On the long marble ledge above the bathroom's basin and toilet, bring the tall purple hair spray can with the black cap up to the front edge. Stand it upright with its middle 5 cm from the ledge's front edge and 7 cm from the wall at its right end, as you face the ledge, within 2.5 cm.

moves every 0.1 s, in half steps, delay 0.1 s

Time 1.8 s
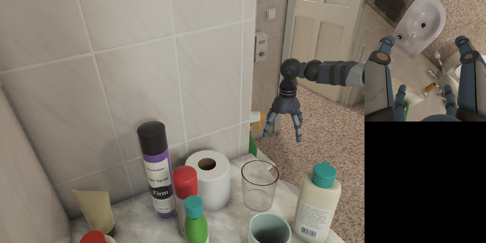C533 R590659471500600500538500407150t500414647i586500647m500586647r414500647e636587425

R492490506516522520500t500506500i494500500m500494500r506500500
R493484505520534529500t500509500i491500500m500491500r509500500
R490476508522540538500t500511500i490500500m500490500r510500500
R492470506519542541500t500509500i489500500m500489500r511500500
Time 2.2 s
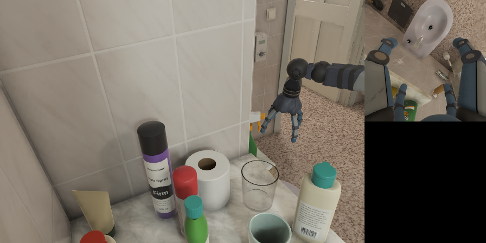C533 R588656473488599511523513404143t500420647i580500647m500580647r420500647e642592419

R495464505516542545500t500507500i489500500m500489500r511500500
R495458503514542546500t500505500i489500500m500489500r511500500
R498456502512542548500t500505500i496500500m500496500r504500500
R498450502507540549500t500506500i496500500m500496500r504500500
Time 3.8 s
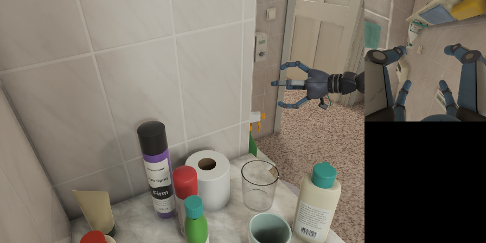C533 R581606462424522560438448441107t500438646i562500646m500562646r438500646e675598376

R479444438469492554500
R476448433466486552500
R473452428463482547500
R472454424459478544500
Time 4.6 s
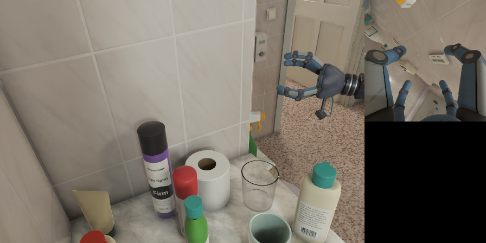C533 R571583431408490539503402483107t500438646i562500646m500562646r438500646e688595377

R475468414451466526500
R476472417452466522500
R479474415451466517500
R480474415449464515500
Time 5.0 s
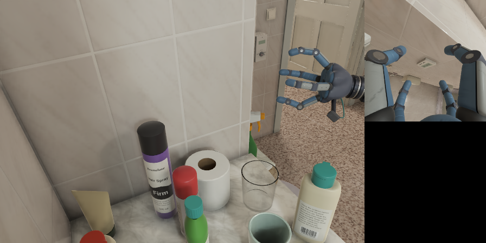C533 R565576413404483521522405522107t500438646i562500646m500562646r438500646e690595383

R482474418448464513500
R482478420447466508500
R481480422448466504500
R480482428446466502500
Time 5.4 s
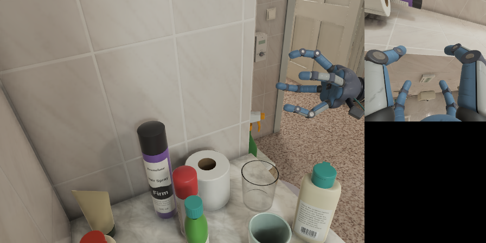C533 R561571394402479503519424562107t500438646i562500646m500562646r438500646e688596388

R477486431447466498500
R474488436446468494500
R468490443445470491500
R460492452443474489500
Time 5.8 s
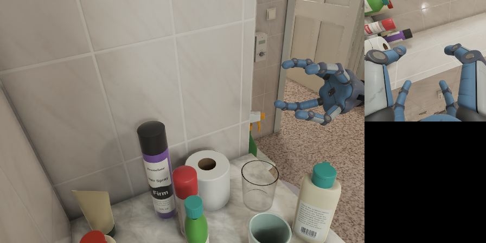C533 R556567379403478488499455589107t500438646i562500646m500562646r438500646e682598391

R453496456444476485500
R445500465445478481500
R434506473444480477500
R424508481445484473500
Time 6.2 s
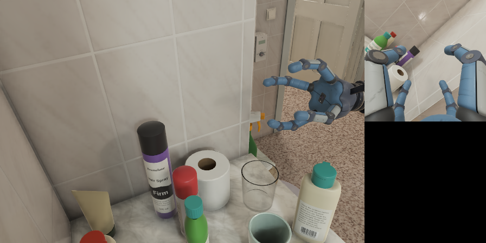C533 R546567369404481479480497598107t500438646i562500646m500562646r438500646e669600390

R417510487445488471500
R414512492448490467500
R413514494452494466500
R421512496461496466500
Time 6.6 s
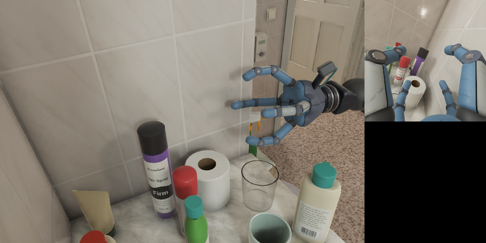C533 R528569365403492475474541588107t500438646i562500646m500562646r438500646e650599389

R433510495466498470500
R449506499475500476500
R462504497482500481500
R480502499490500490500
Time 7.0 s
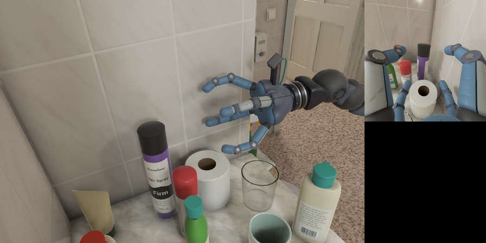C533 R513572364404507474485566573107t500438646i562500646m500562646r438500646e634595389

hold
R502502500500500498500
R500500500
hold
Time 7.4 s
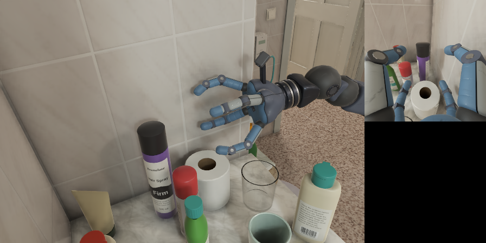C533 R511572364404510474488570570107t500438646i562500646m500562646r438500646e631593389

R496500499t500503500i497500500m500497500r503500500
R478506497500496502500t500506500i494500500m500494500r506500500
R458510494499490506500t500509500i488500500m500488500r512500500
R446512492498484508500t500499500i499500500m500499500r501500500
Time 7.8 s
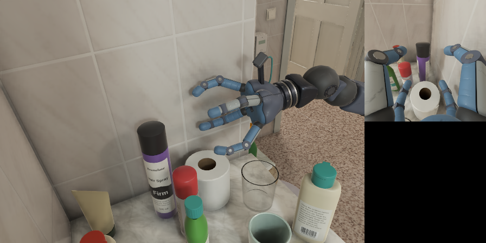C533 R509573364404510472487570570103t500441646i560500646m500560646r440500646e629593389

R443514487496480507500t500501500i499500500m500499500r501500500
R444514483497484505500t500499500i502500500m500502500
R447514482499490504500
R451514481
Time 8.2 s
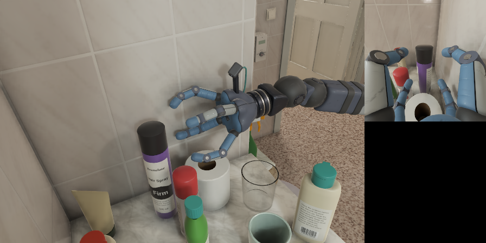C533 R497575361408504461475571566096t500444646i556500646m500556646r444500646e618587392

R455512481
R463510483
R468508487500500500500
R474506490
